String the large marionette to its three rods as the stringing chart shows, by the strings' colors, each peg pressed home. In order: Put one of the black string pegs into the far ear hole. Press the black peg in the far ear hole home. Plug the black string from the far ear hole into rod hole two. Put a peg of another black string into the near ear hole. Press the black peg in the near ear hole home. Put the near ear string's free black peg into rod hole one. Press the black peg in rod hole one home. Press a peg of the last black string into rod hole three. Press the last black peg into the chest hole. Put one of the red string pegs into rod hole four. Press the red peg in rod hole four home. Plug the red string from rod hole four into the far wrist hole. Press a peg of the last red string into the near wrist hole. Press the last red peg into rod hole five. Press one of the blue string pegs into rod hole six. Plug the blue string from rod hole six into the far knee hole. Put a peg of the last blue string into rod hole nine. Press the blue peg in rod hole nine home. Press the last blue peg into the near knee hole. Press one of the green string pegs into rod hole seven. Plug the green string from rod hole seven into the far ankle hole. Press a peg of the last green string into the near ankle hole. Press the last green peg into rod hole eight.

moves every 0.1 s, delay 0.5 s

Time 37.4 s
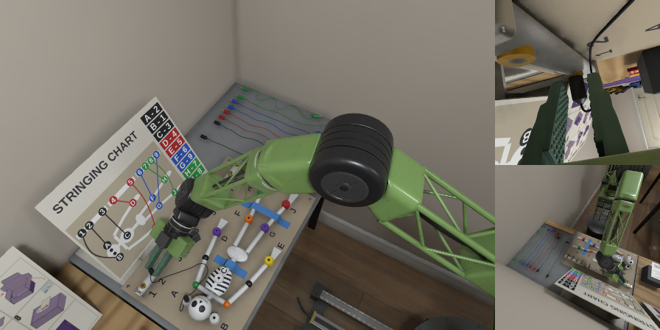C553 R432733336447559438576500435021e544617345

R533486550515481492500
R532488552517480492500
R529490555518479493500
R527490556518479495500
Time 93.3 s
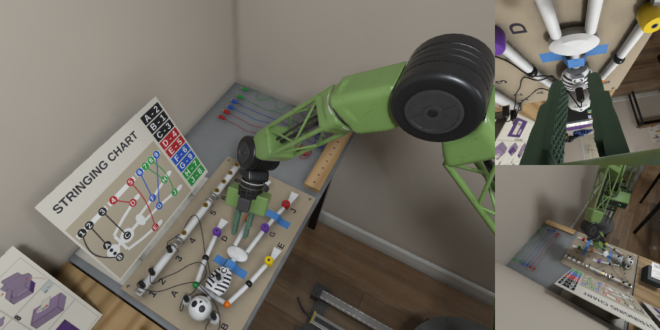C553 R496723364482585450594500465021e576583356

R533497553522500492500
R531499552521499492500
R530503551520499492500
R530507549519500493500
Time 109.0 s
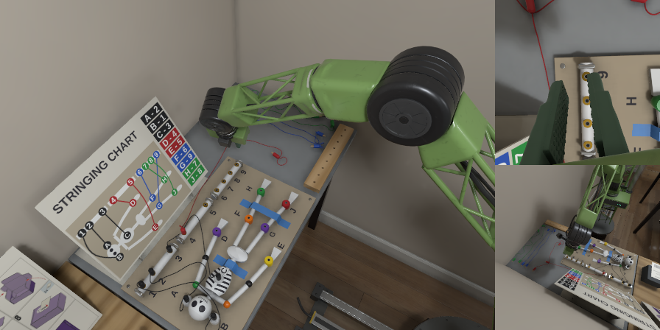C553 R489712436512593536595500470021e567596362

R497503507501500500500
R495507515502500499500
R493514527502501499500
R491521539503503499500
R492526550504504499500
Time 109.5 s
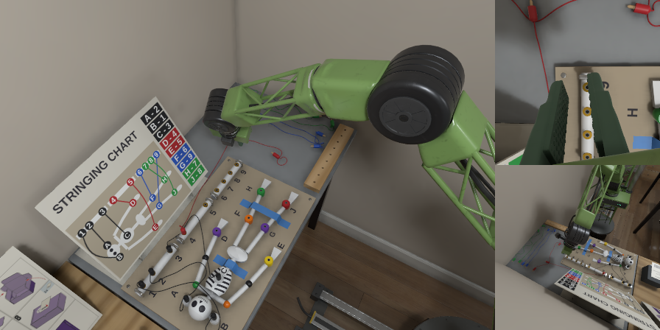C553 R490713438512592537595500470021e567596362

R493530552506505498500
R496532548508506497500
R497532538508507497500
R498527523506505498500
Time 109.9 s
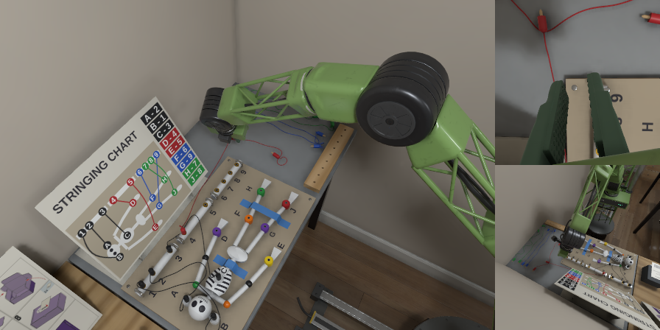C553 R487719449514591539595500468021e563606369

R499521510504502499500
R499510503
hold
hold
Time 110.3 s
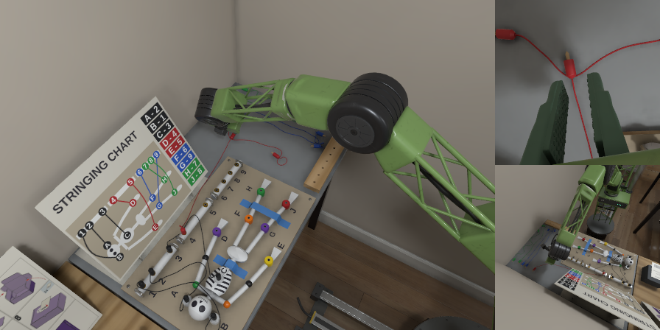C553 R485732469521586546591499459021e556627380

hold
R500506500499499500500
R500512500498498501500
R501515500498498501500
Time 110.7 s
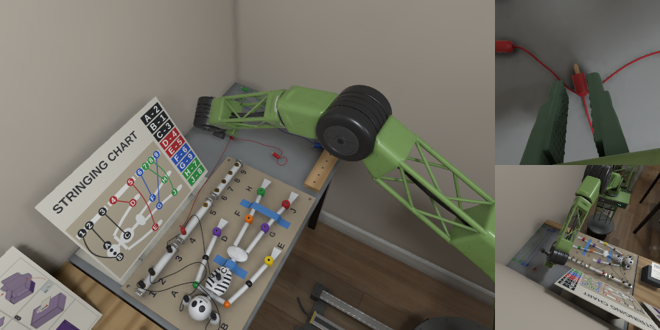C553 R485738472523584548590500457021e554633382

R501512500
R500509500
R500506500
R500503500
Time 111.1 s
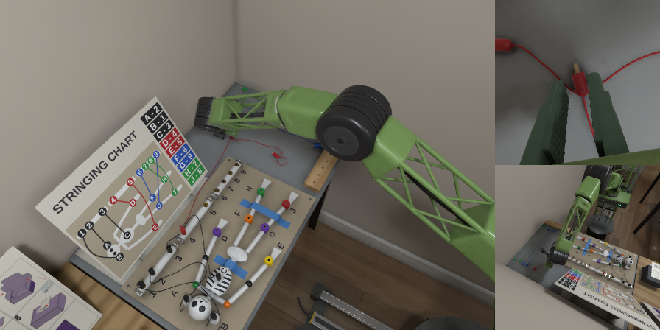C553 R485741472522585548591500459021e554633382

hold
hold
R500501500500500500479
hold
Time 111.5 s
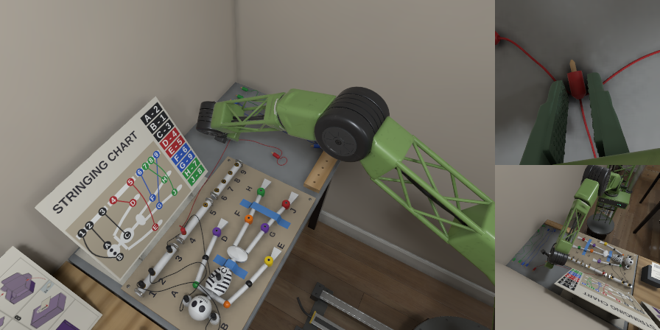C553 R485744472521586547592500460021e554635383

hold
hold
hold
hold
hold
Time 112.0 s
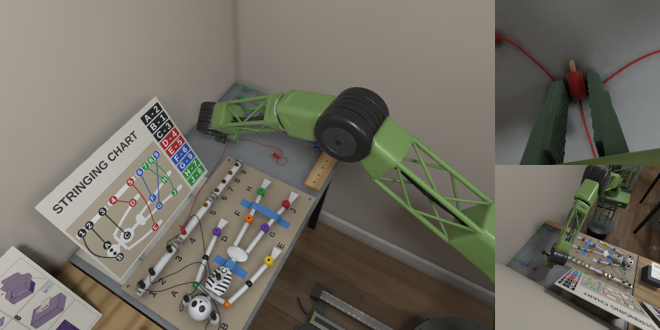C553 R485745472521586547592500460015e554635383

hold
R499493499498499501500
R499484494496499502500
R497472482491498504500
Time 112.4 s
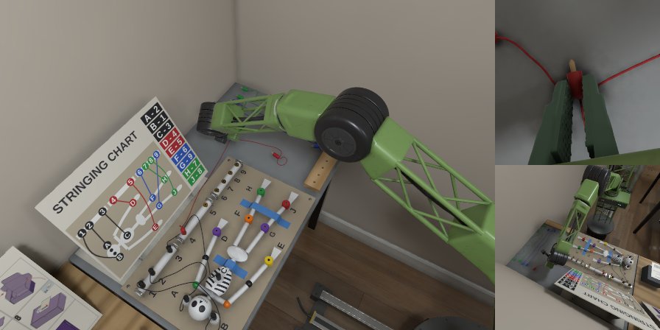C553 R485745472521586547592500460012e554635383

R495466468485496506500
R494465455479494508500
R492469446475494509500
R492474440474494509500
R491478436473493508500
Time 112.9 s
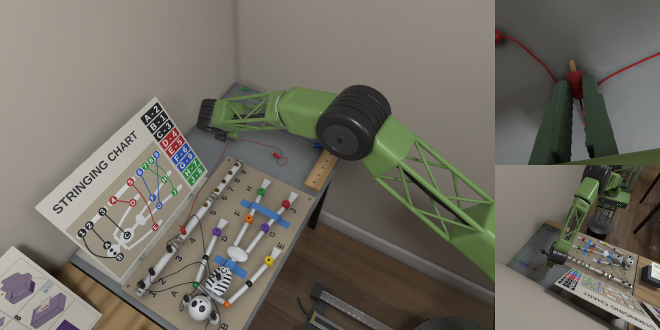C553 R484740470519588544592500461012e556629382

R492482433473493507500
R492486432473494507500
R493489431472494506500
R493492432472493506500
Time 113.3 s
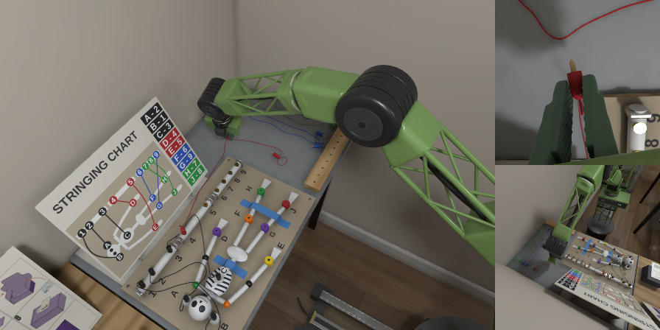C553 R481726449505599516595500469012e564613378

R493498432472493505500
R494499432472493504500
R494504434471493503500
R495507437471493503500
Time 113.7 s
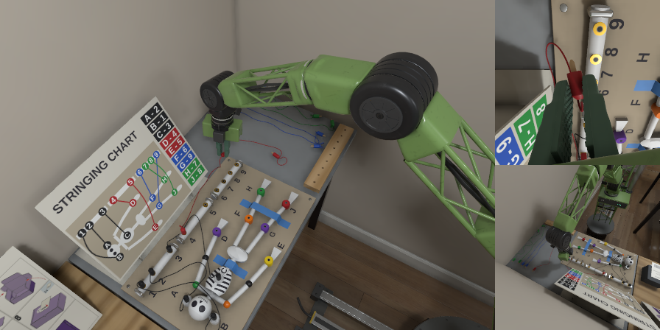C553 R478719421495597477598500478012e566607374

R496512445472493502500
R498516454475494501500
R499518470482496501500
R499514484489498500500
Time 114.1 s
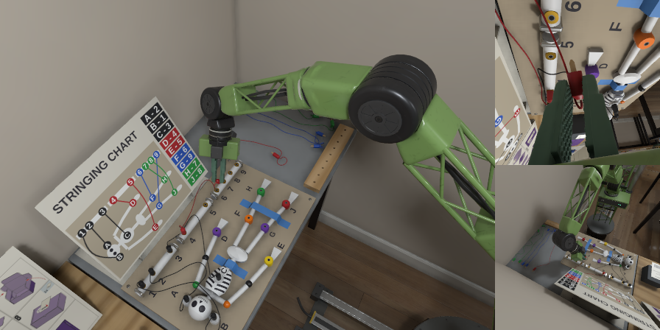C553 R475717391493580441599500488012e562611373

R500508494495499500500
hold
hold
hold
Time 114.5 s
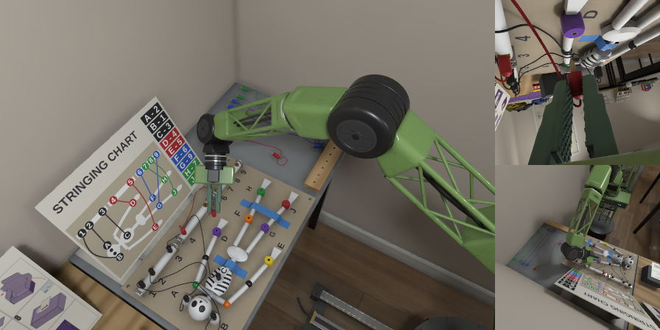C553 R474723370498553415600500498012e554624373

R503504501503500500500
R505508501505500500500
R504509500
R502510500
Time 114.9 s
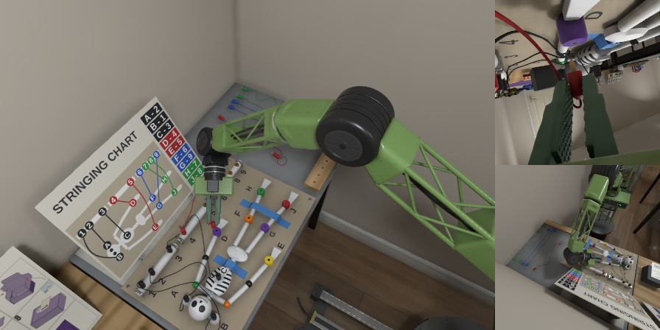C553 R474726367499547412600500499012e552627374

R501509500
R500508500
R500508500
R500509500
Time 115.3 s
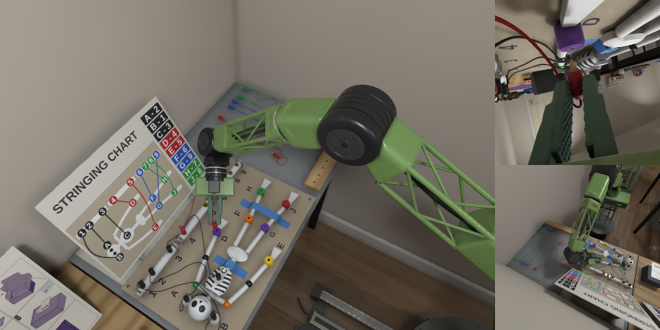C553 R475728367499550414600500499012e553625373

R500509499
R500509499
hold
hold
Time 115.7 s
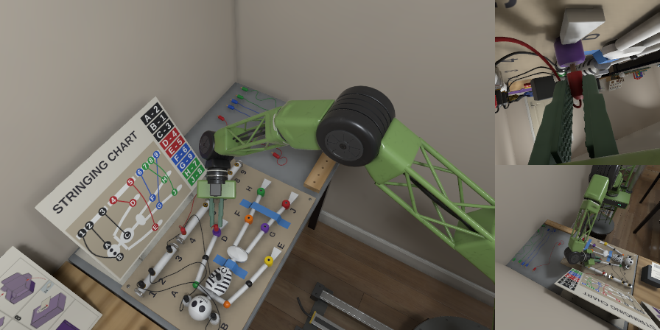C553 R476731367499550414600500499012e552627374

R500504500
R500501500
hold
hold
